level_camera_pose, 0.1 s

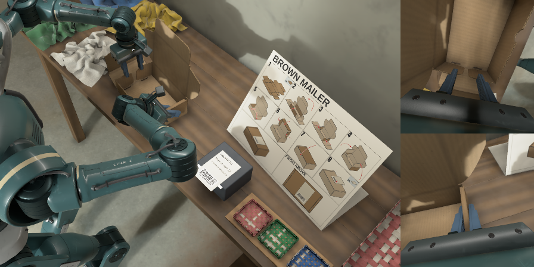R -83 1056 844, 64 63 44, 59 -2 -81, 10. L -225 1019 995, 1 100 1, -79 1 -61, 45. Base. Camera 1094, 0 81 58, 100 0 0
R479764461564563544559498419010 L444755499501600501421501439045 B500500500

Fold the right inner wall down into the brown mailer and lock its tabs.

R479769461568556547559495419008 L443759499500600500421501439048
